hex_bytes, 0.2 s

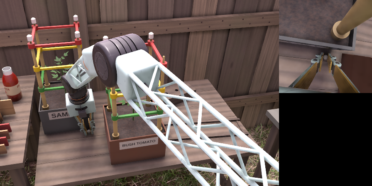R -241 969 1037, 5 98 19, 97 -9 22, 18. Base. Camera 1000, 1 58 81, 100 -1 0

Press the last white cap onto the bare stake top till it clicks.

8088017EB800800800FFF800800800
